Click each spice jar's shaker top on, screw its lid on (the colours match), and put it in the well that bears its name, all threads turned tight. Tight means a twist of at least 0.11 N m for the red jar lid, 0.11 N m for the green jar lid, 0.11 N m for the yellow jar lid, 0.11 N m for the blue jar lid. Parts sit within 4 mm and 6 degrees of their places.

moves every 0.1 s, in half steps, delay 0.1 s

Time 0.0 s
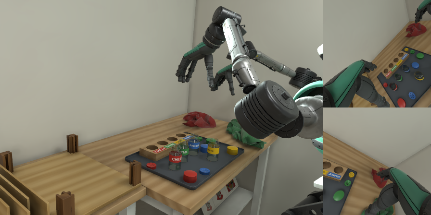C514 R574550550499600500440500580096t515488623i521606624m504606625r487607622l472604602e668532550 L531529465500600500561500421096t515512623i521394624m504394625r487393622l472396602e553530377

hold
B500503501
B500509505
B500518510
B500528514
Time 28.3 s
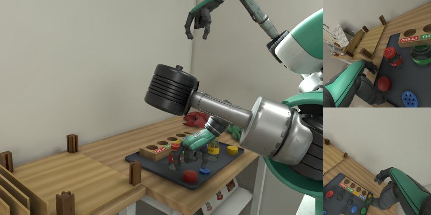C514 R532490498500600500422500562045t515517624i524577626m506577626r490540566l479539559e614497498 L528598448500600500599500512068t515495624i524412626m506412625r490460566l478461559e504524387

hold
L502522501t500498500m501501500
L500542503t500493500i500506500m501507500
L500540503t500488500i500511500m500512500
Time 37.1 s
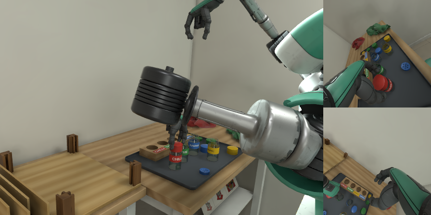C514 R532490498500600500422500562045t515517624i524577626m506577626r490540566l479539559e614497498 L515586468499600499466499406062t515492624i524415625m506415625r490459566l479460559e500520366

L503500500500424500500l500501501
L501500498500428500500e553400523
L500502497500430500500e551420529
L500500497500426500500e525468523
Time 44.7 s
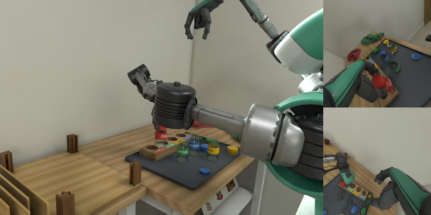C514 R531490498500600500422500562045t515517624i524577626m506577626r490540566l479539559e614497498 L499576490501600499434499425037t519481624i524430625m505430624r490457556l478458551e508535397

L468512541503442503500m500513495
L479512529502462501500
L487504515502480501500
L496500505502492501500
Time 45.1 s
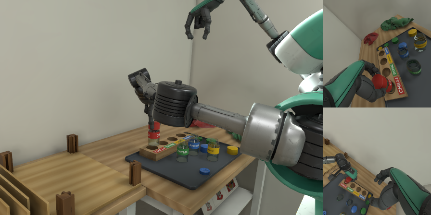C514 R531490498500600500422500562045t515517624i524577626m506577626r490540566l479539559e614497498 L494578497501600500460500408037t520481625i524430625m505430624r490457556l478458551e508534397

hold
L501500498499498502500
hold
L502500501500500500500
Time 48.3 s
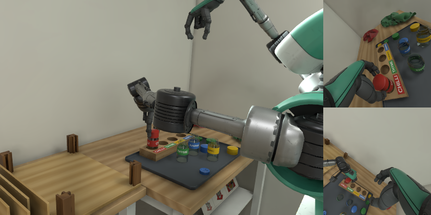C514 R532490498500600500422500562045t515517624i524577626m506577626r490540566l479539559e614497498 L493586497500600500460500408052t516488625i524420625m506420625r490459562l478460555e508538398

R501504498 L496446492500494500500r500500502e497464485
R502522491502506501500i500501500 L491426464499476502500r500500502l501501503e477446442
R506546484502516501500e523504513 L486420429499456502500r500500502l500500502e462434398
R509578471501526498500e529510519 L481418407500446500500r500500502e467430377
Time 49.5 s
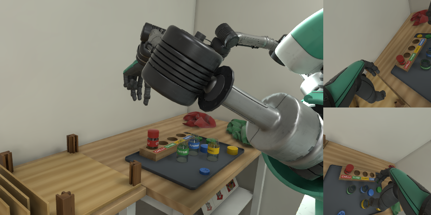C514 R537546480500600500470500595048t515515624i524578626m506579626r490540566l479539559e617499501 L482539447500600501557501418052t515487625i524420625m506420625r490459566l479461559e507507343

R511616462500538500500e446514487 L482436418497452500500
R511618462500536500500e441510477 L485452436497462500500
R511616462500536500500e439508470 L489466457497476500500
R511614462499538502500e433520471 L494482476497488500500
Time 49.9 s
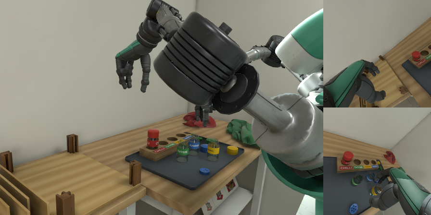C514 R539572472500600501497499600048t515515624i524578626m506579626r490540566l479539559e605501496 L479528432500600501577500436052t515487625i524420625m506420625r490459566l479461559e511505336

R512616461499538502500e431538477 L498494493
R511606465500534500500e435556485
R510596469500530500500
R506574477500522500500
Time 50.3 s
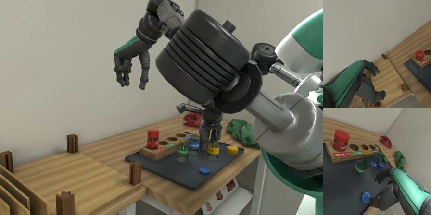C514 R541595464500600500523500597048t515515624i524578626m506579626r490540566l479539559e590512492 L479528431500600500578500438052t515487625i524420625m506420625r490459566l479461559e511504336

R504548483499514502500
R503524490499508502500
hold
R500500500
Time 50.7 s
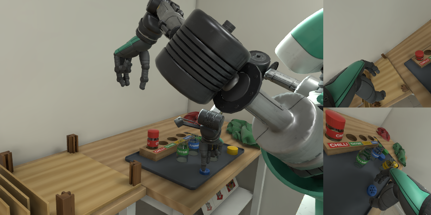C514 R542602461500600500530500595048t515515624i524578626m506579626r490540566l479539559e587516490 L479528431500600500578500438052t515487625i524420625m506420625r490459566l479461559e511504336

hold
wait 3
R503512503500502500500
R503524505
R502528504
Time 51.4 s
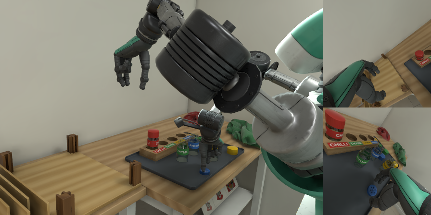C514 R542604462500600500531500595048t515515624i524578626m506579626r490540566l479539559e586518490 L479528431500600500578500438052t515487625i524420625m506420625r490459566l479461559e511504336

R502524501
R501516498
R501510498
hold
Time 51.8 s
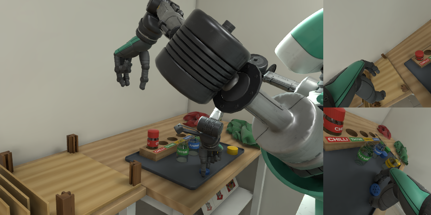C514 R542608462500600500531500595048t515516624i524578626m506579626r490540566l479539559e585519490 L479528431500600500578500438052t515487625i524420625m506420625r490459566l479461559e511504336

Rm500499500
hold
hold
R500502500t500505500i500494500m500494500
Rt500511500i500489500m500488500
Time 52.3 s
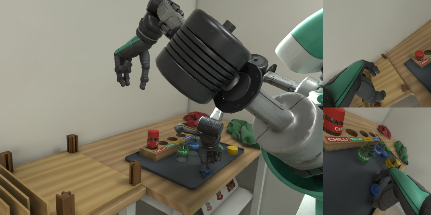C514 R542608462500600500531500595046t515516624i524577626m506578625r490540566l479539559e586519490 L479528431500600500578500438052t515487625i524420625m506420625r490459566l479461559e511504336

R500500500t500504500i499498500m500498500
Rt501508499i499497499m500498499r500500497l500500498
R502496501t501508499i499497499m500498499
R502486501500498500500r500500497l501500497
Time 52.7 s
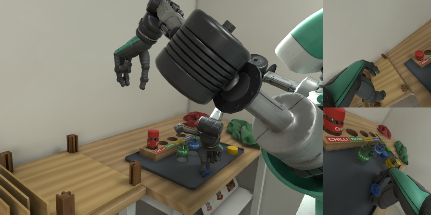C514 R542608462500600500531500595033t515524624i523571625m507572625r490540564l479539558e586519490 L479528431500600500578500438052t515487625i524420625m506420625r490459566l479461559e511504336

R499468502500490500500r500500497
R499450504500478500500m500497499l501501498
R496430520500456500500r500500497l500500498
R495416540500438500500t500506499r500501498l500500498
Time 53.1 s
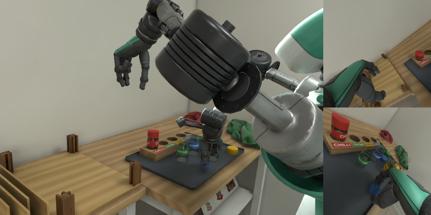C514 R542598464500600500513500599032t515524624i523570625m507571625r490540561l479540555e592513493 L479528431500600500578500438052t515487625i524420625m506420625r490459566l479461559e511504336

R492422563500430500500
R489440582500428500500
R488460594498428499500r500501499l500501499
R487474598501428498500e617516553
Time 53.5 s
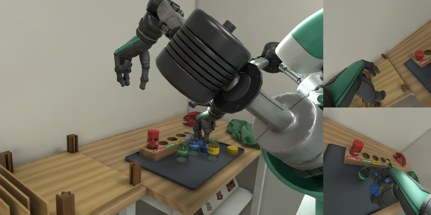C514 R540584481500600499461501592032t515524624i523570625m507571625r490541559l479540554e615508506 L479528431500600500578500438052t515487625i524420625m506420625r490459566l479461559e511504336

R486488595500432500500e606526541
R488496584500440500500
R491500565500456500500
R494502545500472500500
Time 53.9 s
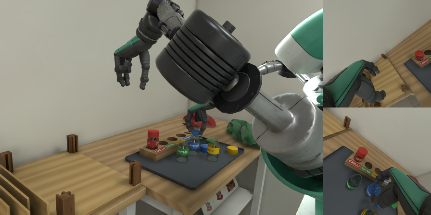C514 R537582499500600500425500567032t515524624i523570625m507571625r490541559l478540553e634514513 L479528431500600500578500438052t515487625i524420625m506420625r490459566l479461559e511504336

R496502520500486500500
R498502506
hold
R500500500499500502500
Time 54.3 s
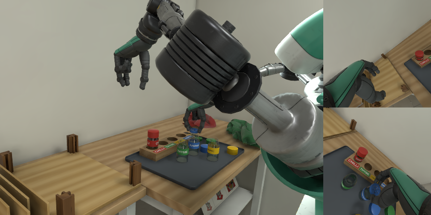C514 R537583502500600500421500562032t515524624i523570625m507571625r490541559l478540553e636515513 L479528431500600500578500438052t515487625i524420625m506420625r490459566l479461559e511504336

hold
hold
R501500498
hold
hold
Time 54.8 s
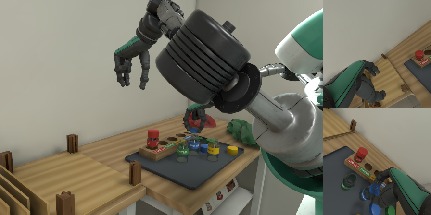C514 R537583502500600500421500562032t515524624i523570625m507571625r490541559l478540553e636515513 L479528431500600500578500438052t515487625i524420625m506420625r490459566l479461559e511504336

R503502503
R506504505
R506506502
R503508500
R500512500
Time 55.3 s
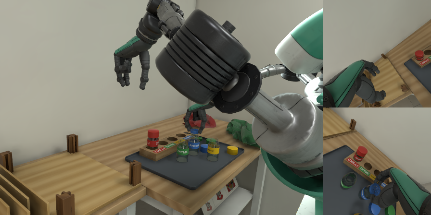C514 R538584502500600499421500562032t515524624i523570625m507571625r490541559l478540553e637516514 L479528431500600500578500438052t515487625i524420625m506420625r490459566l479461559e511504336

R500512500
R500512500
R500510500
R500506500
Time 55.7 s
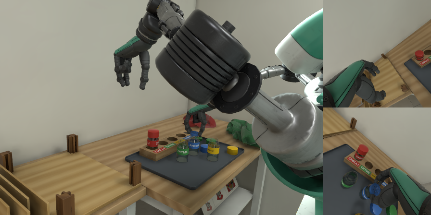C514 R538587502500600500421500562032t515524624i523570625m507571625r490541559l478540553e636517514 L479528431500600500578500438052t515487625i524420625m506420625r490459566l479461559e511504336

hold
hold
Rt500503499i500499500m500499500
Rt500499500i500499500m500499500
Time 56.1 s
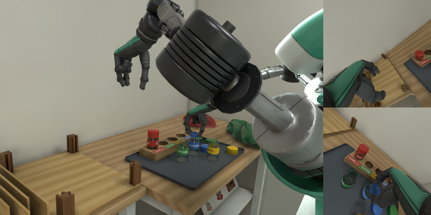C514 R538587502500600500421500562032t515524624i523570625m507571625r490541559l478540553e636517514 L479528431500600500578500438052t515487625i524420625m506420625r490459566l479461559e511504336

Ri500501500m500501500
R500498500t500498500i500502500m500502500
R500484500t500498500i500503500m500503500
R499472502t500497500i500503500m500503500
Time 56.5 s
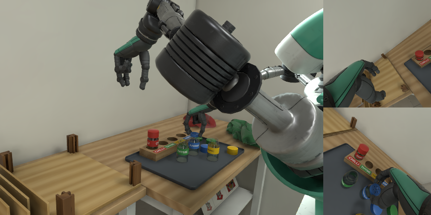C514 R537586502500600500421500562036t515521624i523572625m507573625r490541559l478540553e636517514 L479528431500600500578500438052t515487625i524420625m506420625r490459566l479461559e511504336

R490474510t500495500i500504500m500503500r500500502l500500502
R479484519l500499504
R474496522e480494496
R474506522i500501500m500501500r500500502l501499504e478498498
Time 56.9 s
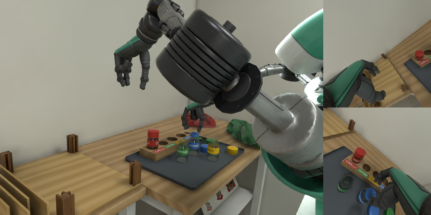C514 R534582506500600499421500562044t515517624i523576625m507576625r490541561l478540556e634516513 L479528431500600500578500438052t515487625i524420625m506420625r490459566l479461559e511504336

R486512514e487502500
R496516505r500500502
R502520501r500500502l500500501
R501520498
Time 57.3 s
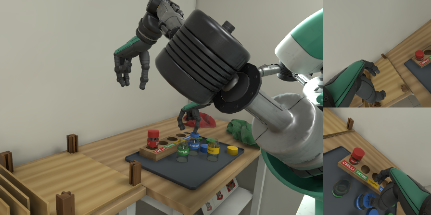C514 R532585508500600500421500562045t515516624i523576625m507577625r490541563l479539559e632516514 L479527431500600500578500438052t515487625i524420625m506420625r490459566l479461559e511504336

R501530498r500500502
R502534501
R503536503t502501501r500499501
Rt503501501r500499501
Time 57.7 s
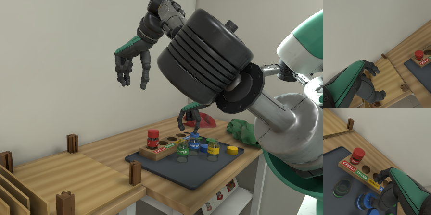C514 R531585507500600499421501562045t513516623i523576625m507577625r490541565l479539559e632517514 L480527431500600500578500438052t515487625i524420625m506420625r490459566l479461559e511504336

R503534503503500500500
Rt504501502
R503530503t504497502i500504500m500504500
R503510503t505490502i500510500m500509500
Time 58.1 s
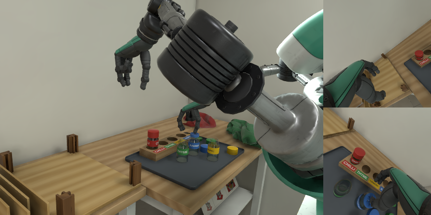C514 R531585507501600499421501561046t513517624i523577625m507578625r490540566l479539559e632516514 L480527431500600500578500438052t515487625i524420625m506420625r490459566l479461559e511504336

R507486504t505485501i500511500m500511500
R531466507t504484500
R558458512t500493499
R574502511t498501499
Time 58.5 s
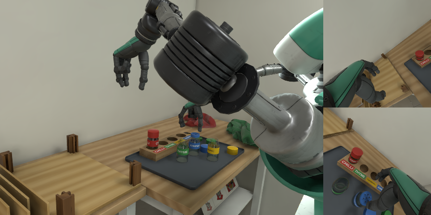C514 R538580509500600500421500562071t518501625i523588625m507588625r490540566l479539559e640517514 L479528432500600500578500438052t515487625i524420625m506420625r490459566l479461559e511504336

R575556513t497504499e569552510
R558584512t498503500e554560511
R538584511e535556508
R522568505e518544507
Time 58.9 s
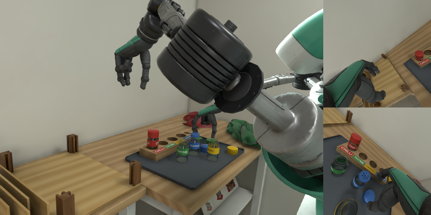C514 R551594511500600500421500561068t515505624i523588625m507589625r490540566l479539559e652528516 L479528431500600500578500438052t515487625i524420625m506420625r490459566l479461559e511504336

R510544500500502500500e505522504
R503522500
R501508498500500500500
R500500500
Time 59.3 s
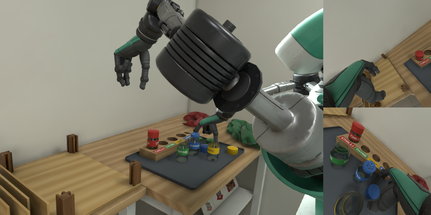C514 R552601511500600500421500562068t515505625i523588625m507589625r490540566l479539559e652531516 L479527431500600500578500438052t515487625i524420625m506420625r490459566l479461559e511504336

R500500500500498500500
hold
R500500500
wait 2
R503514505t500502500i500497500m500497500
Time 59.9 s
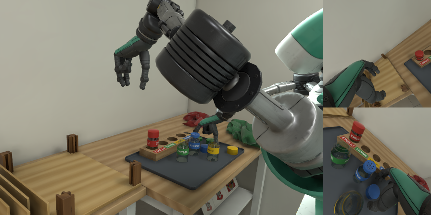C514 R552601512500600500421500561068t515505625i523588625m507589625r490540566l479539559e653531516 L479528431500600500578500438052t515487625i524420625m506420625r490459566l479461559e511504336

R506528508t500508500i500491500m500492500
R506528505t500511500i500487500m500488500
R503518503t500511500i500488500m500488500
R500510500t500510500i500488500m500488500e502512501
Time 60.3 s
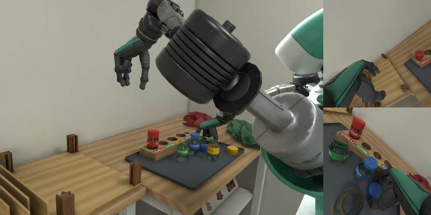C514 R553606513500600500421500561046t516515625i523576625m507577625r490540566l479539559e653533517 L479528431500600500578500438052t515487625i524420625m506420625r490459566l479461559e511504336

Rt499510500i500490500m500488500e502512501
Rt500498500i501500500m499500500
R502496501500498500500t501510498i499497499m499497498r500500499l500500499
R500476500500492500500t502522495i499493498m499493497r500500497l501500497
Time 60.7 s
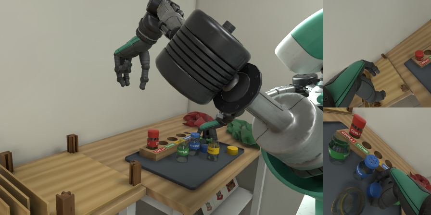C514 R553606513500600500421500561041t515516625i524571626m506572626r490540566l479539559e653534517 L479528431500600500578500438052t515487625i524420625m506420625r490459566l479461559e511504336

R498450499500482500500t503530492i498487497m500488496
R495418496500468500500t502527493m500487496r500500497l501501497
R489396491500454500500t502528492i498484496m500484495r500500497l501500498
R475390480500448500500l500500498
